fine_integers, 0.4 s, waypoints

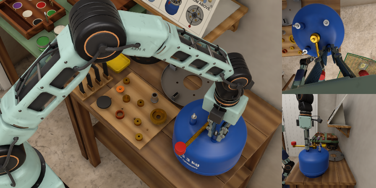R 515 -248 218, 0 0 -100, 21 -98 0, 14. Camera -5 -518 1214, 38 43 -82, 73 -68 -2
51549,-24788,21785,-31234,-3286,23,1405

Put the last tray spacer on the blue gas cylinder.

51549,-24790,21700,-31230,-3260,17,2525
